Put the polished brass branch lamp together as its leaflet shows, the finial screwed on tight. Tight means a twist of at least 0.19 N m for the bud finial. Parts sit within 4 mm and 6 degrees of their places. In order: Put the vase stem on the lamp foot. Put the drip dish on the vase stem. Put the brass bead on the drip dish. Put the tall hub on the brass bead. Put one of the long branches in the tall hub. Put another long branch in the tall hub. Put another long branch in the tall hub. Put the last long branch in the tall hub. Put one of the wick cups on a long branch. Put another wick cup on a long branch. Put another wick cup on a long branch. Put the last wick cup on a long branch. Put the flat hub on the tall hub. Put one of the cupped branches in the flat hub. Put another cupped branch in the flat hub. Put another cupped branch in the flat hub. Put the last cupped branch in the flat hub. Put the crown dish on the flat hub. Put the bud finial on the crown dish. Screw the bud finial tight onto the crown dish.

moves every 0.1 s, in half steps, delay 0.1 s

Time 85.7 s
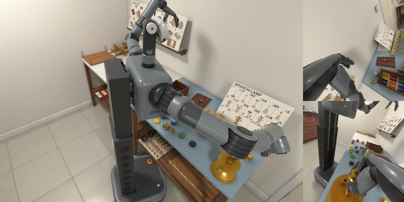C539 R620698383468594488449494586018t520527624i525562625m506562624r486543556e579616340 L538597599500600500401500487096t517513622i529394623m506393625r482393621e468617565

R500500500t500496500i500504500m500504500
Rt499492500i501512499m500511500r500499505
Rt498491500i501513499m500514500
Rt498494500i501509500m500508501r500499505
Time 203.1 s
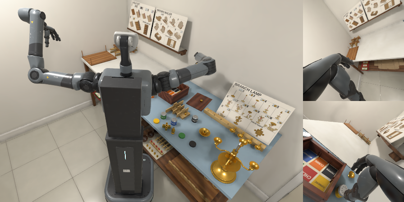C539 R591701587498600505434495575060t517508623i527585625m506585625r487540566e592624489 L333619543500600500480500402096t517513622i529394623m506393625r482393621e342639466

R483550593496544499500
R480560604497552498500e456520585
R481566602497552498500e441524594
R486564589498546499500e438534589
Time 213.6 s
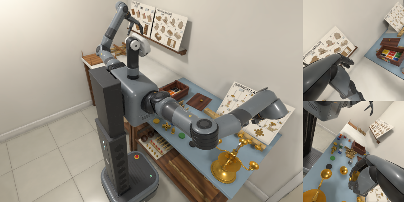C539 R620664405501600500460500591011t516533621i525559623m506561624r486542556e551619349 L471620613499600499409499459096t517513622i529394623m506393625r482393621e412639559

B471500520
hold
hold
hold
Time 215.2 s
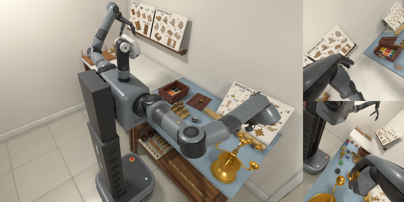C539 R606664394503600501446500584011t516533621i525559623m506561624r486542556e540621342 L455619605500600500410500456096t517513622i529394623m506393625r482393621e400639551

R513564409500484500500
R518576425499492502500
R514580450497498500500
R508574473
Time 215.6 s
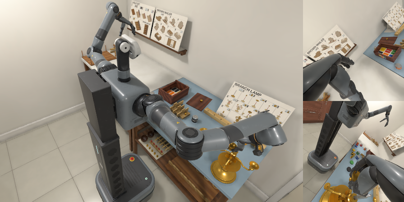C539 R606677375502600502436500577011t516533621i525559623m506561624r486542556e539621341 L455619605500600500410500456096t517513622i529394623m506393625r482393621e400639551

R504558488
R501532496
R500510500i500490497m500483491
hold
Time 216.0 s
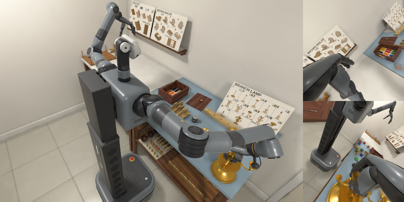C539 R608690371502600501436500577011t516533621i525559623m506561624r486542556e542620343 L455619605500600500410500456096t517513622i529394623m506393625r482393621e400639551

hold
R481504482514500496500e471514482
R464510464525500491500
R463514463525500491500
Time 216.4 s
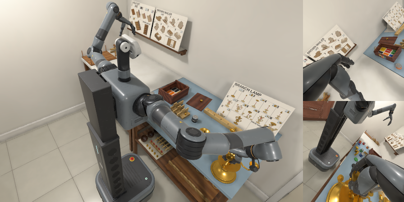C539 R605690369504600507436497577011t516533621i525559623m506561624r486542556e539621341 L455619606500600500410500456096t517513622i529394623m506393625r482393621e400639551

R474516472519500495500
R487514487
R498508499503500500500
R502506501
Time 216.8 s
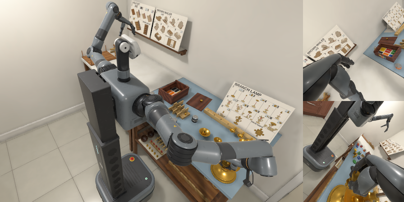C539 R600693365508598519436491576011t516533621i525559623m506561624r486542556e532624338 L455619605500600500410500456096t517513622i529394623m506393625r482393621e400639551

R500506500
hold
hold
hold
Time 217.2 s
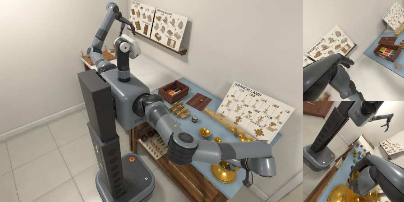C539 R600694365508598519436491576011t516533622i525559623m506561624r486542556e532624338 L455619605500600500410500456096t517513622i529394623m506393625r482393621e400639551

hold
R500502500
R500508500
R500510500
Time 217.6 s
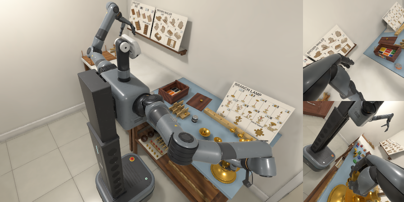C539 R601695365508598519436491576011t516533622i525559623m506561624r486542556e532624338 L455619605500600500410500456096t517513622i529394623m506393625r482393621e400639551

R502510501
hold
hold
hold
hold
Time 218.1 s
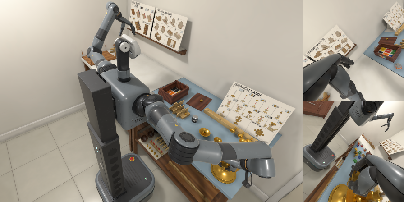C539 R601696365508598519436491576011t516533622i525559623m506561624r486542556e533624338 L455619605500600500410500456096t517513622i529394623m506393625r482393621e400639551

R492500507t501520493
R487498513
R485498516
R486498517
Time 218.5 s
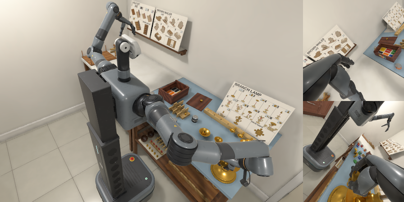C539 R599696367508598519436491576011t516533622i525559623m506561624r486542556e532624338 L455619605500600500410500456096t517513622i529394623m506393625r482393621e400639551

R491498511
R496500505
hold
hold
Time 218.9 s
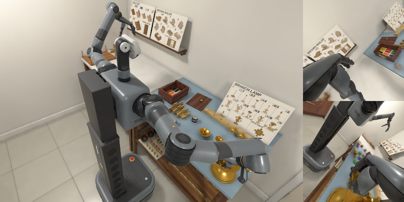C539 R597696369508598518436491576011t516533622i525559623m506561623r486542556e530624337 L455619605500600500410500456096t517513622i529394623m506393625r482393621e400639551

hold
R498500503
R495500506
hold
R498502503
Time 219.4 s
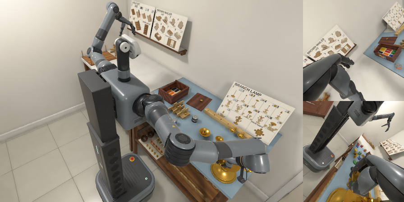C539 R597696369508598519436491576011t516533622i525559623m506561623r486542556e529624337 L455619605500600500410500456096t517513622i529394623m506393625r482393621e400639551

hold
hold
R501502496502498501500
R506502489
R510502485
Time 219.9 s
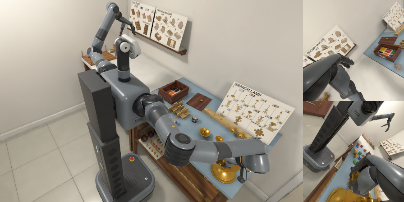C539 R597696369508598519436490576011t516533622i525558623m506561623r486542556e530624337 L455619605500600500410500456096t517513622i529394623m506393625r482393621e400639551

R512500484
R514500486
R514500486
R516500487
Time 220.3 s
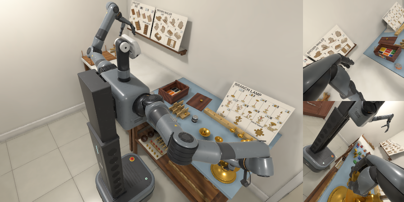C539 R600696366508598519435490576011t516533622i525558623m506561623r486542556e532624338 L455619605500600500410500456096t517513622i529394623m506393625r482393621e400639551

R516500487
R516500487
R516500490
R511500493
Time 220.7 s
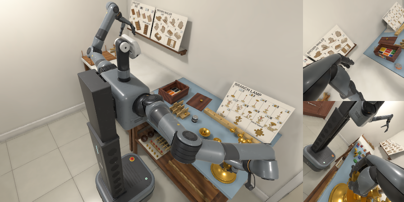C539 R603696363507598519435490576011t516533622i525558623m506561623r486542556e536623340 L455619605500600500410500456096t517513622i529394623m506393625r482393621e400639551

hold
hold
hold
R495502503
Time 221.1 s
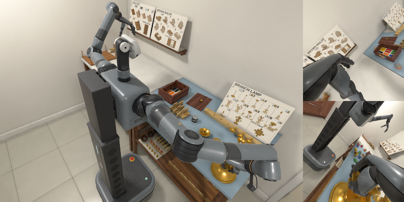C539 R604696362508598519435490576011t516533622i525559623m506561623r486542556e537623340 L455619605500600500410500456096t517513622i529394623m506393625r482393621e400639551

R491502508498502499500
R487502510
R486500512
R486500514
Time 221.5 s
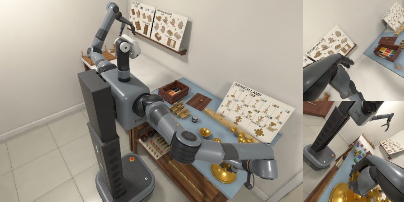C539 R602696364508598518436491576011t516533622i525558623m506561623r486542556e535623339 L455619605500600500410500456096t517513622i529394623m506393625r482393621e400639551

R487500513
hold
R498500503
hold
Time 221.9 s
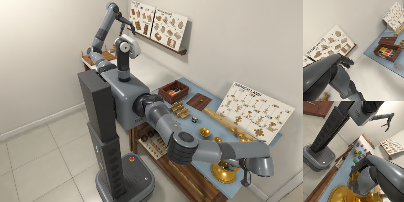C539 R600696366508598518436491576011t516533622i525558623m506561623r486542556e532624338 L455619605500600500410500456096t517513622i529394623m506393625r482393621e400639551

hold
hold
Rt502516495i500494498m500487493
Rt500506499i500498500m500495498
Rt500499500i500501500m500501500
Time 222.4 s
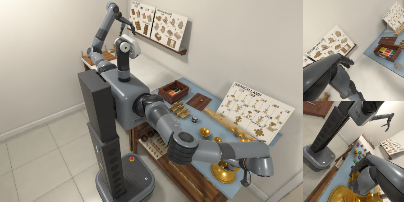C539 R600696366508598519436491576011t516532622i525559623m506561623r486542556e532624338 L455619605500600500410500456096t517513622i529394623m506393625r482393621e400639551

Rt500499500i500501500m500501500
Rt500499500i500501500m500502500
Rt500498500i500502500m500502500
Rt500494500i501507500m500507500r500499502
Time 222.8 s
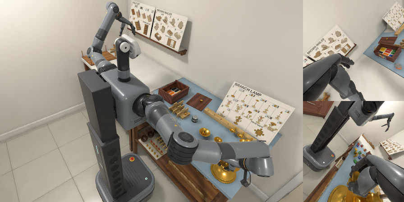C539 R600696366508598519436491576016t516530622i525561624m506563624r486542556e532624338 L455619605500600500410500456096t517513622i529394623m506393625r482393621e400639551

Rt500486501i501514501m500512500r500499505
Rt500482501i502518501m500516500r500500506
Rt500487501i501514501m500512501r500499506
Rr500499505
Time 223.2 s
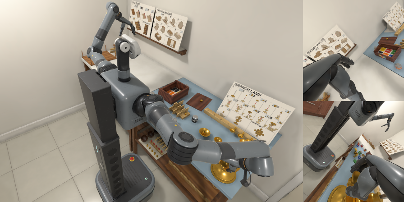C539 R600696366508598519436491576047t516514623i526577625m506578624r487542562e532624338 L455619605500600500410500456096t517513622i529394623m506393625r482393621e400639551

Rt501498500i500503500m500503500r500499504
hold
hold
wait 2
R500480500e495508496
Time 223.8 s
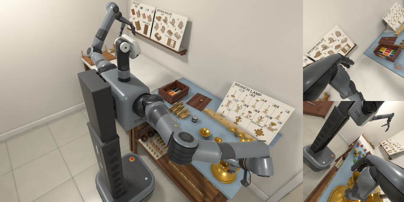C539 R600696366508598519436491576055t517511623i527582625m506583624r487540566e532624338 L455619605500600500410500456096t517513622i529394623m506393625r482393621e400639551

R500462500
R498454499
R501452506t500503500i500498500m500497500
R506438535t500505500m500498500
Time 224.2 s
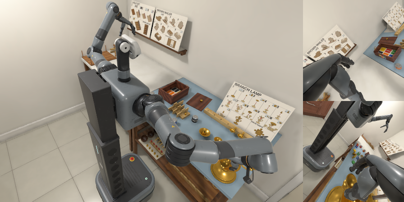C539 R600688366509598518436491576055t517511623i527582625m506583624r487540566e530624337 L455619605500600500410500456096t517513622i529394623m506393625r482393621e400639551

R513428571t500502500
R514440602t500504500i500498500m500499500
R509462624499500502500t500499500i500499500
R502488634496500505500
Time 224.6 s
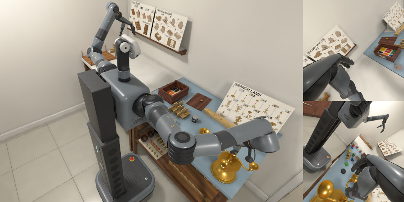C539 R602675383508598518436491576048t517515623i527580625m506580624r487540566e532623338 L455619605500600500410500456096t517513622i529394623m506393625r482393621e400639551

R495510633492500507500
R484530630491500508500
R472540626491502508500
R456548621492502507500
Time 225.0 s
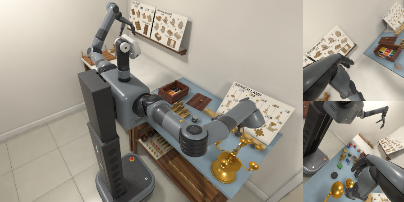C539 R600679411503599511437493577050t517514623i527579625m506580624r487540566e542620343 L455619605500600500410500456096t517513622i529394623m506393625r482393621e400639551

R442550612491502505500
R430554602489502507500
R420556595491500508500
R414556587492500507500
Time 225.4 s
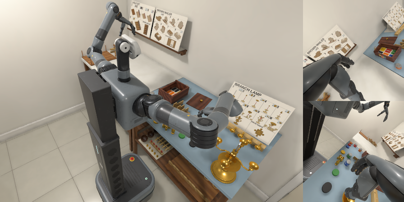C539 R587690435497600503438496578050t517513623i527579625m506580624r487540566e552618350 L455619605500600500410500456096t517513622i529394623m506393625r482393621e400639551

R407556582492502507500
R404558577491502508500e546494551
R402560573491502508500e552494566
R403562571489500507500e556500577
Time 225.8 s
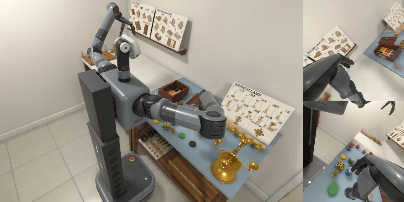C539 R567702452491600496439498579050t517513623i527579625m506580624r487540566e562617360 L455619605500600500410500456096t517513622i529394623m506393625r482393621e400639551

R404568567492500507500e555504589
R413572562493502505500e550510595
R426572552e541516593
R446570536e531522578
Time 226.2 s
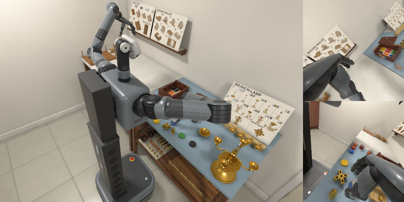C539 R550714465487599489439500579050t517513623i527579625m506580624r487540566e574618379 L455619605500600500410500456096t517513622i529394623m506393625r482393621e400639551

R468562521e520522559
R485540509e510514536
hold
R501502498
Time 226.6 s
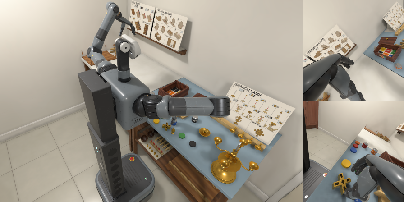C539 R542726471486598489439500579050t517513623i527579625m506580624r487540566e580622392 L455619605500600500410500456096t517513622i529394623m506393625r482393621e400639551

hold
hold
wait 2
R502502501
hold
